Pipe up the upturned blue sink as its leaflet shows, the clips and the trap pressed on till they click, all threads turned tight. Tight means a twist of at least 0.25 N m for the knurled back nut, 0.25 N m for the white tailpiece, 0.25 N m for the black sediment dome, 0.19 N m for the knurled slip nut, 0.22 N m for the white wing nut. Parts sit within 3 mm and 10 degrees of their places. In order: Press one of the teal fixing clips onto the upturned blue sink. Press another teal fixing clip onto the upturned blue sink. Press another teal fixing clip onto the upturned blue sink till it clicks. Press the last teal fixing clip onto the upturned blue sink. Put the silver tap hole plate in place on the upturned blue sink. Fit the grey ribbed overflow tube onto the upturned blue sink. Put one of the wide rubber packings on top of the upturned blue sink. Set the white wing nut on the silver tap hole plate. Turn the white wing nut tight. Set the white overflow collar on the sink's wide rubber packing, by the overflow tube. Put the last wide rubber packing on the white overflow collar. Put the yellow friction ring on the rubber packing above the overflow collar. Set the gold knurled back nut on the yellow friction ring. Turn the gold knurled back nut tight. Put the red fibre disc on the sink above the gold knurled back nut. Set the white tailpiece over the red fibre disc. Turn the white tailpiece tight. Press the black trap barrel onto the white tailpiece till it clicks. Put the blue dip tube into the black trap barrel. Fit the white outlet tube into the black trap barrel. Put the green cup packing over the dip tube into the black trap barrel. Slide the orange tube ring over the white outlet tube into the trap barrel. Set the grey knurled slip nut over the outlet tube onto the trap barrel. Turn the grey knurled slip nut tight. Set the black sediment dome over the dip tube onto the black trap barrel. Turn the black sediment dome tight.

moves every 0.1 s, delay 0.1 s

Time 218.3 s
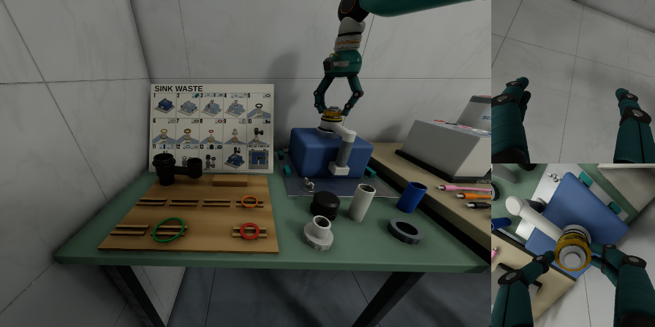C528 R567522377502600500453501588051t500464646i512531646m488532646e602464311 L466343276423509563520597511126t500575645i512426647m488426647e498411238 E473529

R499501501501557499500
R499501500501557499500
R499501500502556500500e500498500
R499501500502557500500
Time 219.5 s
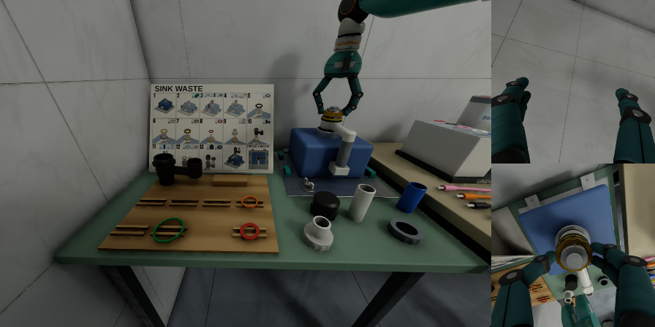C528 R567523377502600499589498454050t500466645i512534647m488534647e602464311 L467343276423509563520597511126t500575645i512426647m488426647e498411237 E473529

R499501499501533500500
hold
hold
hold
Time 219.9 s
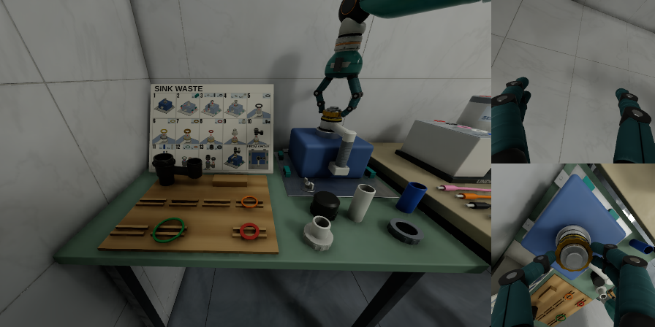C528 R567523377502600500572499430050t500466645i512533647m488534647e602465311 L466343276423509563520597511126t500575645i512426647m488426647e498411237 E473529

R500500500500500500500
hold
hold
hold
R500500500500500500500
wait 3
Rt500512497m500489498
R499500500t500506499i500494499m500495499
R498500499499500499500t500499500i500501500m500501500
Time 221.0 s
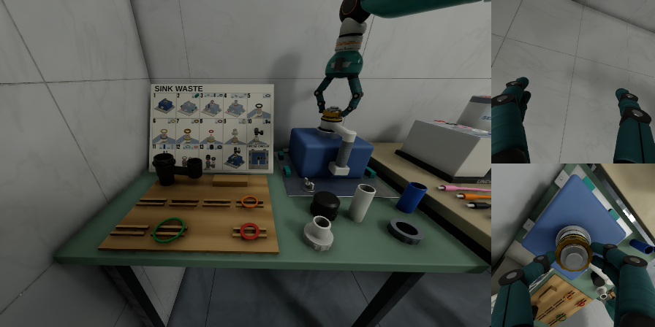C528 R568523377501600500572499430051t500466645i512533646m488534647e602464311 L466343276423509563520597511126t500575645i512426647m488426647e498411237 E473529

Rt500499500i500502500m500502500
Rt500498500i500503500m500503500
Rt500497500
Ri500502500m500502500
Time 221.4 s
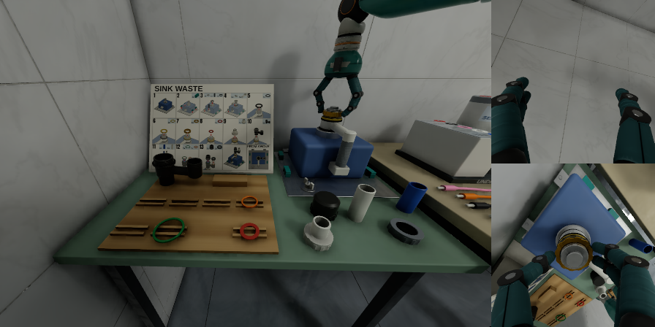C528 R567523377502600499572498430056t500464645i512536647m488537647e602465311 L466343276423509563520597511126t500575645i512426647m488426647e498411237 E473529

Ri500501500m500501500
hold
R500500500500485500500
R500500500499463500500
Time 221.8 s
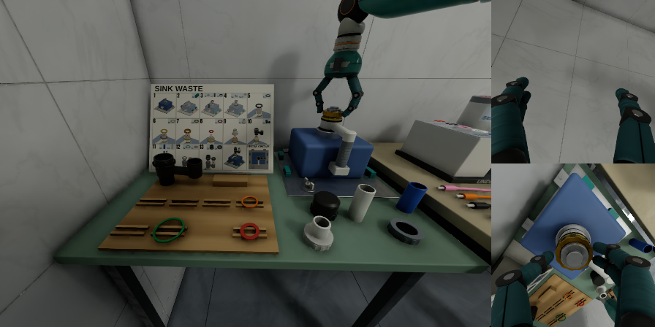C528 R567523377502600499577498437059t500462645i512537647m488538647e602465311 L466343276423509563520597511126t500575645i512426647m488426647e498411237 E473529

R500500500498449500500
R500500500498445501500
R500500500498444501500
R501500500499444501500
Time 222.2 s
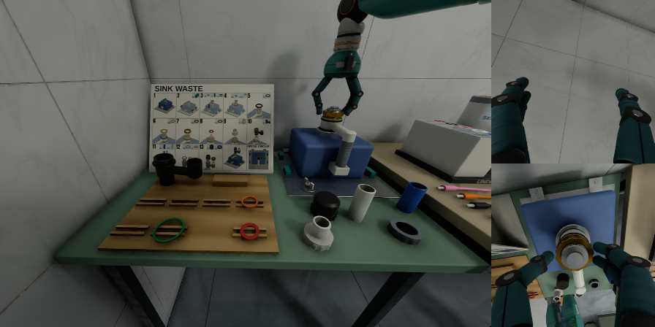C528 R567523377502600499599498511059t500462645i512537647m488538647e602465311 L466343276423509563520597511126t500575645i512426647m488426647e498411237 E473529

R500500500499444501500e501497500
R500500500498444500500
R500500500498445500500
R500500500498445501500
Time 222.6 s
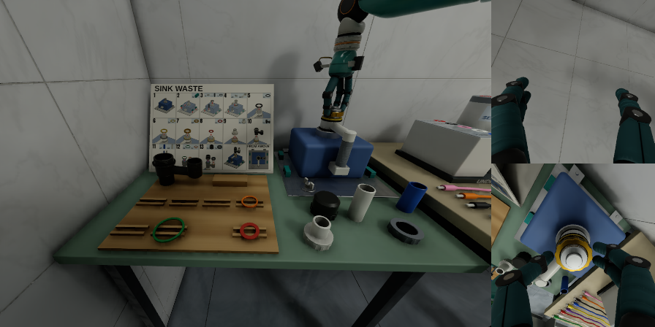C528 R567523377502600499558499581059t500462645i512537647m488538647e602465311 L466343276423509563520597511126t500575645i512426647m488426647e498411237 E473529

R500500500498444501500
R500500500499444501500
R500500500499444500500e501497499
R500500500498444500500
